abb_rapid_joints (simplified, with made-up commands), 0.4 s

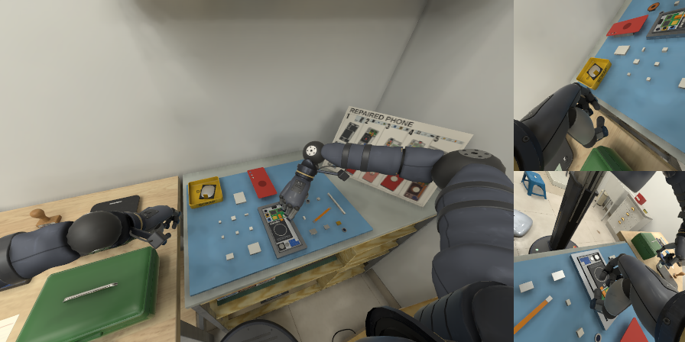R joints 86 56 -102 97 126 -77 -99, 422 -224 945, -2 3 -100, -65 76 4, 9, tips 17 30 107, 17 64 108, 7 43 74, -10 40 66, -21 39 59. L joints 82 63 -99 133 46 -57 57, 440 168 968, 0 0 -100, -90 43 0, 6, tips 18 -32 106, 18 -61 108, 7 -43 74, -10 -40 66, -21 -39 59. Torso joints 740. Base. Camera 131 -20 1458, 71 -18 -68, -24 -97 0
T_ROB_R: MoveAbsJ [85.6,55.6,-102.5,97.1,126.0,-76.6,-98.7], v10, fine, tool0;
T_ROB_R: g_MoveTo 9.2;
T_ROB_R: Set_thumb [17.4,29.6,106.7];
T_ROB_R: Set_index [17.5,64.4,108.2];
T_ROB_R: Set_middle [6.5,43.2,74.4];
T_ROB_R: Set_ring [-9.5,40.0,66.0];
T_ROB_R: Set_little [-21.5,38.9,59.4];
T_ROB_L: MoveAbsJ [82.3,63.0,-98.6,133.1,46.0,-57.4,57.0], v10, fine, tool0;
T_ROB_L: g_MoveTo 5.5;
T_ROB_L: Set_thumb [17.6,-31.8,106.3];
T_ROB_L: Set_index [18.2,-61.4,108.1];
T_ROB_L: Set_middle [6.6,-43.3,73.9];
T_ROB_L: Set_ring [-10.1,-40.2,65.8];
T_ROB_L: Set_little [-21.0,-38.9,59.5];
Set_torso [740.4];
Set_base [0.0,0.0,0.0];

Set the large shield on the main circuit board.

T_ROB_R: MoveAbsJ [86.6,53.7,-104.0,98.9,121.1,-91.5,-117.8], v150, fine, tool0;
T_ROB_R: g_MoveTo 9.3;
T_ROB_R: Set_thumb [17.5,29.4,106.7];
T_ROB_R: Set_index [17.1,64.5,108.1];
T_ROB_R: Set_middle [6.5,43.2,74.5];
T_ROB_R: Set_ring [-10.4,40.5,65.5];
T_ROB_R: Set_little [-21.3,38.8,59.3];
T_ROB_L: MoveAbsJ [82.7,63.1,-98.4,133.3,46.5,-57.7,56.8], v10, fine, tool0;
T_ROB_L: g_MoveTo 6.1;
T_ROB_L: Set_thumb [17.8,-32.1,106.3];
T_ROB_L: Set_index [18.2,-61.3,108.0];
T_ROB_L: Set_middle [6.5,-43.7,73.5];
T_ROB_L: Set_ring [-10.2,-40.4,65.4];
T_ROB_L: Set_little [-20.7,-38.8,59.6];
Set_torso [737.7];
